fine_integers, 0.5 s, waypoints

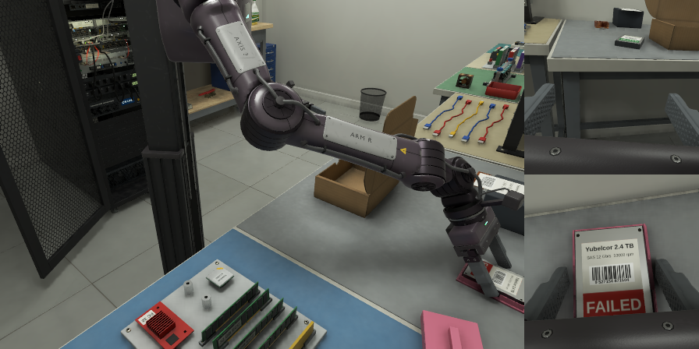R 658 -429 21, 49 -38 -78, -62 -79 0, 86. L 334 362 29, 70 -71 -7, -71 -70 -1, 110. Base. Camera 258 -950 520, -8 86 -50, 100 9 0
65769,-42892,2139,26265,-9077,9158,8566,33425,36186,2946,18238,-7718,17045,11000,0,0,0

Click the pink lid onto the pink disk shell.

64481,-44238,5381,25485,-10518,8835,4566,33427,36185,2951,18235,-7728,17055,11000,-1,8,0
